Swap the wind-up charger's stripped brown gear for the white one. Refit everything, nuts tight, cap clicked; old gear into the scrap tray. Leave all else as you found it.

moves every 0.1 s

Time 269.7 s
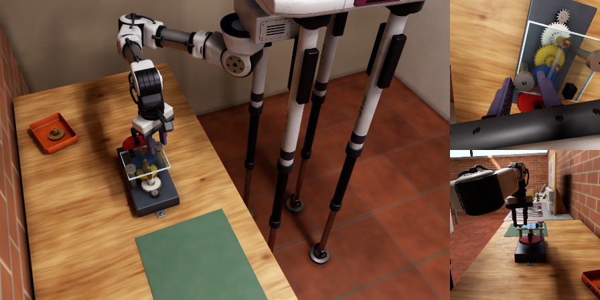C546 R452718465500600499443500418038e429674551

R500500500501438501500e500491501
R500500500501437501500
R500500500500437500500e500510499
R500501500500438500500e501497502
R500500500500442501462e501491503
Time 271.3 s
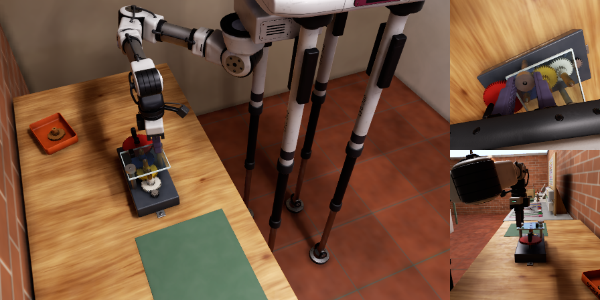C546 R453719465500600500507500400028e429667552

R499500500500564500500e503482502
R500500500500563500500
R500500500499563500500e504482502
R500501500499562500500
R500501500499562499500e505482503
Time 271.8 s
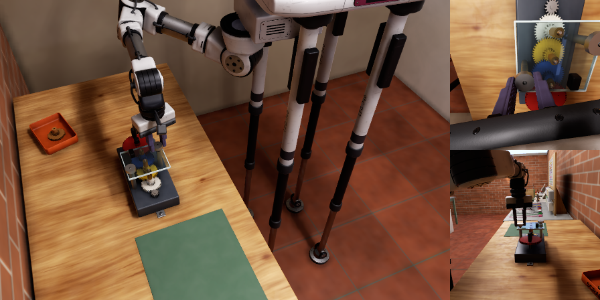C546 R452719465500600500413500451027e431658553

R500501499499562499500
R500501499499563499500e506480500
R500501499499563499500
R500501499499563500500e503491500
R499501499499562500500e501498500
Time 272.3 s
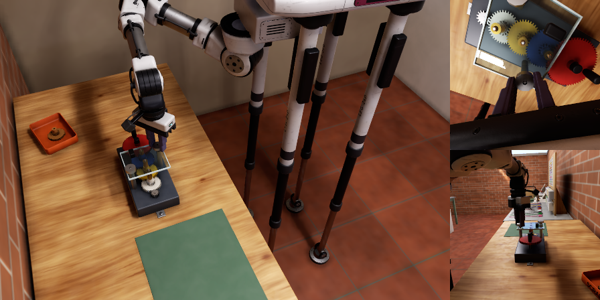C546 R453719465500600500419500558027e434649552

R499501499499562499500
R499501499499563500500e499503501
R499501499499563500500
R499501500498563500500e501501502
R499501500498562500500e500504504
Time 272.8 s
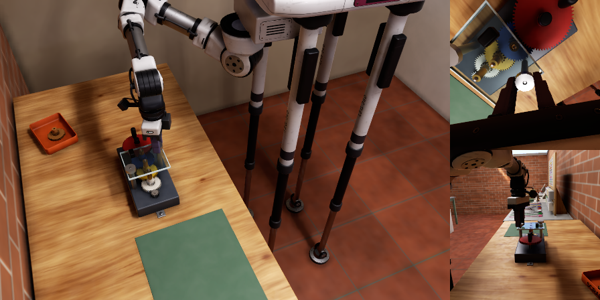C546 R453719465500600501517499599027e434648552

R499501500499562500500
R499501500499559500511
R499501500499538500500
R499501500499515500500
hold
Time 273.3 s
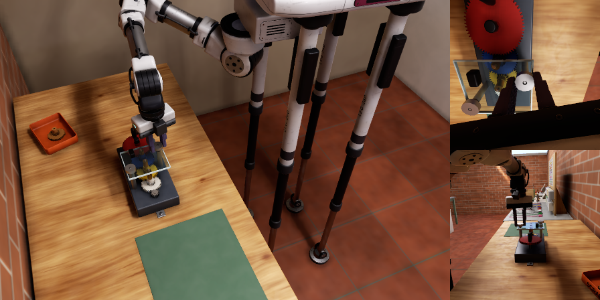C546 R453719465500600500582500557028e435646552

hold
hold
hold
hold
R500500500500475501500e498505500
R500499500500450501500
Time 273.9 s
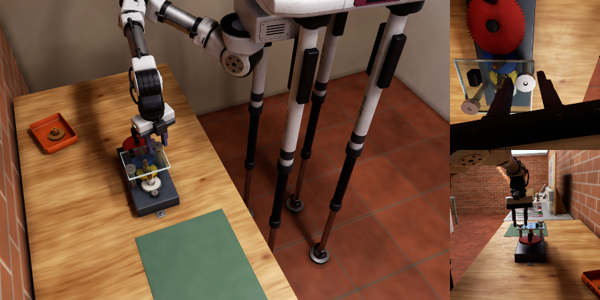C546 R452719465500600499574501567038e435647553

R500499500501438500500
R500500501501438500500e494520500
R500500500500438501500
R500500500500437501500e496517500
R500500500501437501500
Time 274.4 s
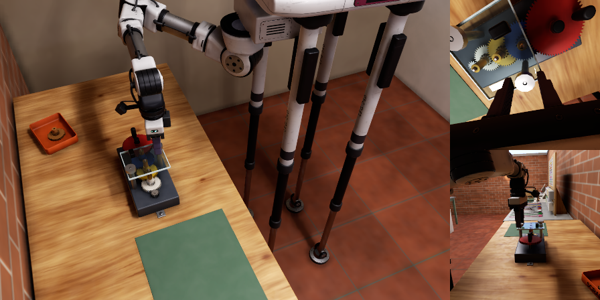C546 R452719465500600499472501596038e432657553

R500500500501438501500
R500500500501438500500e496517498
R500500500501437500500
R500500500501437501500e497513498
R500500500500438501500
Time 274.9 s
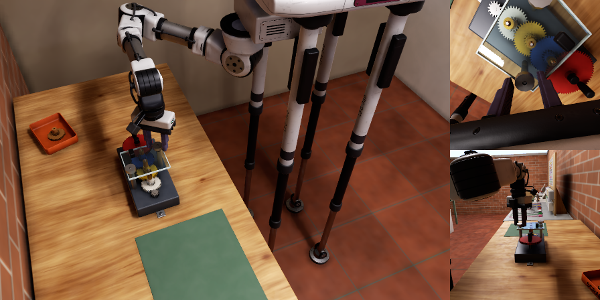C546 R453719465500600500404500527038e430666552

R500500501501438501500e498512499
R500500500501438500500
R499500500501438500500
R499500500500438500500e499513499
R500500500500437501500e500505499
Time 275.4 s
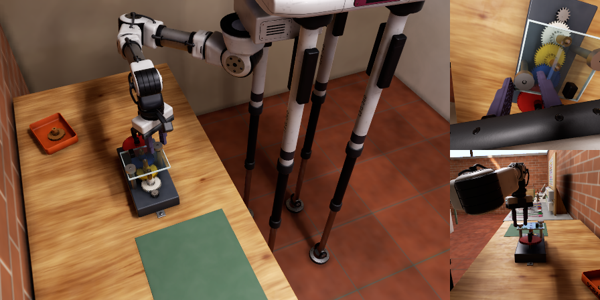C546 R452719465500600500443500418038e429674551

R501500500500437501500e501492501
R501500500501437501500e500494499
R500500500500438501500
R500501500500438500500e500507499
R499500500501442500462e501490501
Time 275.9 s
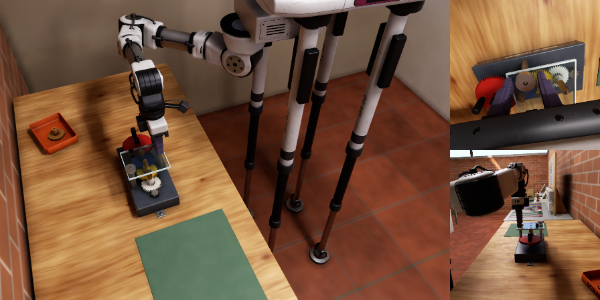C546 R453719465500600499549499413038e429674551

R500499500501462501500
R500500500500485500500
R500501500
hold
hold
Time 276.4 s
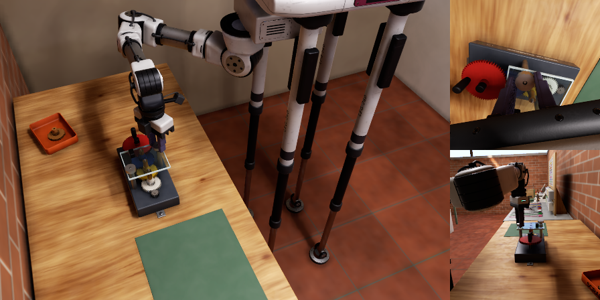C546 R453718465500600500576500434028e429672551

R499501500500505500500e501495501
R499501500500525500500e501491503
R499501501499548500500
R499501501499561500500e503486503
R499501500500564499500
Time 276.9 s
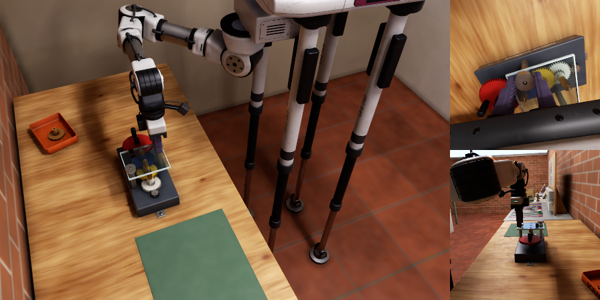C546 R453718465500600500518500402028e429667552

R499501500500564499500e503483501
R499501500499564500500
R499501501499563500500e505482503
R499501501499563500500
R499501500499563500500e504484503
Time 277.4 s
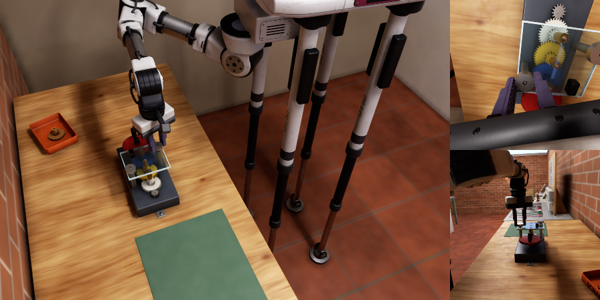C546 R453718465500600500419500441028e431659553

R500501500500564500500e504482501
R500501500500564500500
R500501500500563500500e506478500
R500501501499562499500
R500501501499563499500e502497502
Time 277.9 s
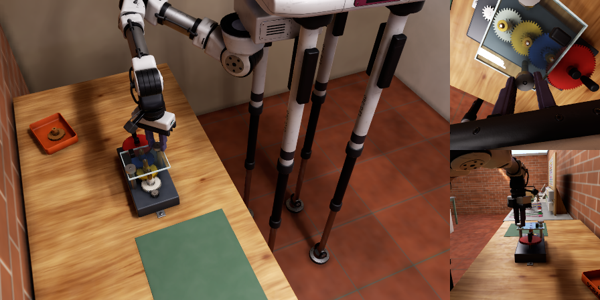C546 R452718465500600499412500548028e434649553

R500501500500563499500
R500501500500563499500e499502499
R500501500500562500500e499501501
R500501500499562500500e500501501
R500501500499563500500e499504501
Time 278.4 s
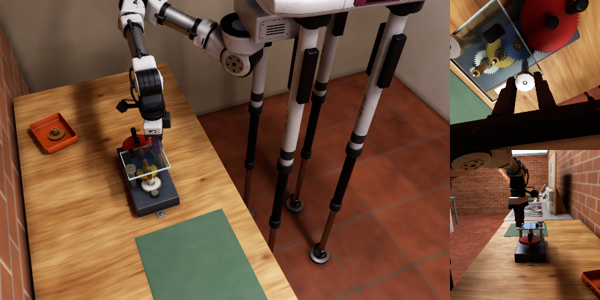C546 R453719465500600500506500600028e434649552

R500501500499563500500
R500501500499562499500
R500501500499558499510e507482500
R500501501499538500500
R500501501500515500500
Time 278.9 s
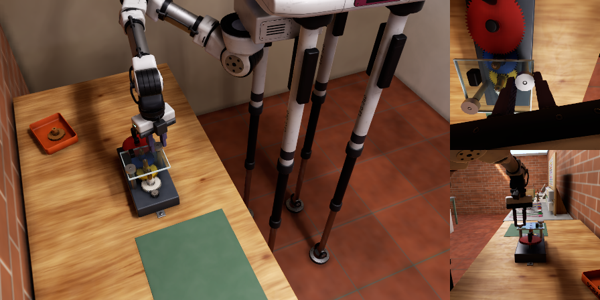C546 R453719465500600500582500558030e436644552

hold
hold
hold
hold
hold
R499500499500475500500
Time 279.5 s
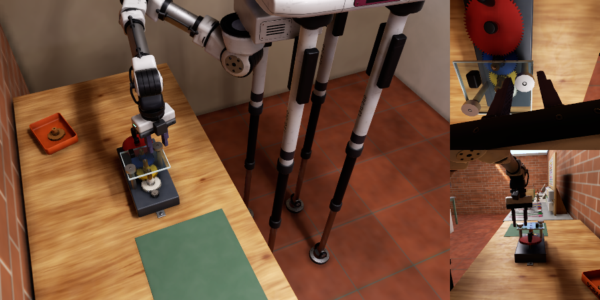C546 R452719465500600500580500560038e436644552

R499500499500450501500
R499500500500439501500e493521501
R500500500501438501500
R500500500501437500500e494518500
R500501500500437500500
